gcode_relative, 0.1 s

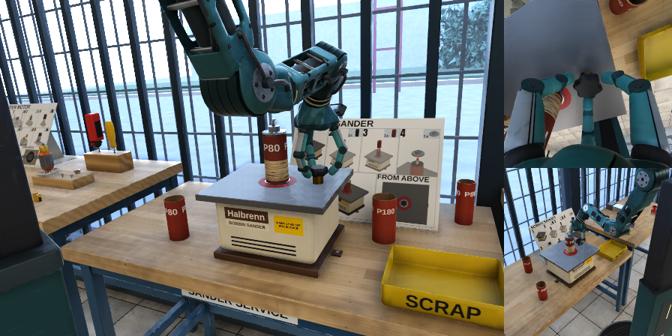R 530 126 925, 0 0 -100, -54 -84 0, 48, tips 0 -33 152, 28 16 153, -27 16 153. Base. Camera -119 -387 1168, 64 72 -27, 73 -68 -8

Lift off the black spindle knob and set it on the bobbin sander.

G91 G1 X0.0 Y0.0 Z0.0 A0.0 B0.0 C0.0 S56.9
M100 (index) 1.2 1.1 0.0
M100 (middle) -1.7 1.1 0.0
